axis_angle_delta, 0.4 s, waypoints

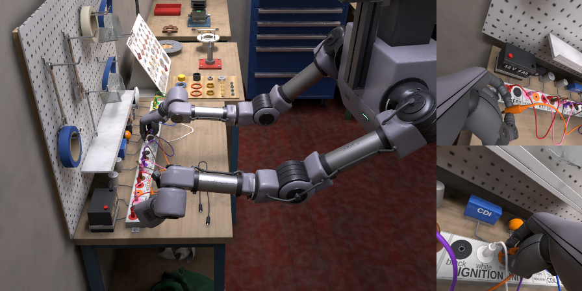R 665 -457 41, 8 -1 -100, 85 -53 7, 0, tips 16 45 122, 22 62 127, 5 46 122, -12 43 56, -28 40 51. L 674 0 119, -29 -84 -46, -86 2 51, 1, tips 15 -34 108, 22 -56 109, 5 -45 63, -12 -43 56, -28 -40 51. Base. Camera 682 1027 1000, -16 -81 -56, -98 19 0

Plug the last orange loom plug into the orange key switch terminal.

right position: 0.1 -0.3 0.5; rotation: 0.28 0.96 0.09 1.1; gripper: 1.3; thumb: -0.1 -1.7 0.2; index: 0.0 0.4 -0.2; middle: 0.0 2.0 0.3; ring: 0.0 -0.1 0.8; little: 0.1 -0.4 0.7
left position: -0.1 0.5 -0.3; rotation: 1.00 -0.01 0.01 11.6; gripper: 0.0; thumb: 0.2 -0.6 -0.3; index: 0.0 0.5 -0.3; middle: 0.0 0.1 0.1; ring: 0.0 0.0 0.0; little: 0.0 0.0 0.0
base: 0.0 0.0 0.0
